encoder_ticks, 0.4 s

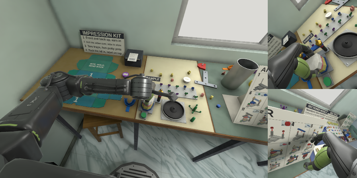R joints 75 83 -63 61 71 -65 19, 446 -724 199, 0 1 -100, 75 -66 0, 70, tips 15 4 124, 24 89 126, 6 90 125, -10 40 66, -22 39 59. L joints 67 22 -81 117 34 -93 79, 436 -1 85, 0 0 -100, -99 15 0, 42, tips 15 -17 124, 24 -74 125, 7 -74 125, -10 -43 56, -22 -42 51. Torso joints 446. Base. Camera 98 10 560, 63 11 -77, 17 -98 0
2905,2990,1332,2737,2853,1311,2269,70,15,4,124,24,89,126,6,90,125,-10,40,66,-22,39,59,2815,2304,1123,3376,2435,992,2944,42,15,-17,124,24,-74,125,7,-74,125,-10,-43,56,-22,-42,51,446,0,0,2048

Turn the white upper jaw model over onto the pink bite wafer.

2905,2991,1332,2737,2853,1311,2270,71,15,4,124,24,89,126,6,90,125,-10,40,66,-21,39,59,2815,2305,1123,3378,2435,992,2944,27,16,-21,124,24,-72,125,7,-72,125,-11,-42,56,-22,-42,51,446,0,0,2048
